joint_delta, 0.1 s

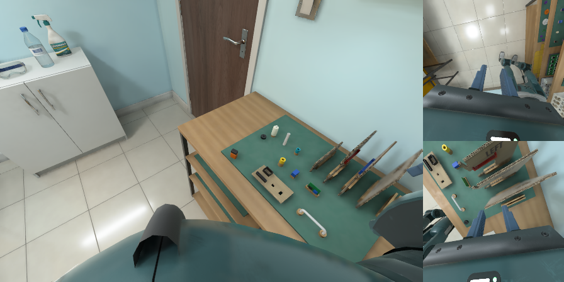R joints 32 123 -68 107 122 -46 148, 246 -580 249, 19 6 -98, 16 -99 -3, 38. L joints 144 82 -117 125 111 -108 44, 308 350 415, 0 1 -100, 0 -100 -1, 31. Torso joints 488. Base. Head -12 48. Camera 106 -16 634, 65 -14 -74, -21 -98 0

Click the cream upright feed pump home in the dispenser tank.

R455446584506455510579500 B500500500
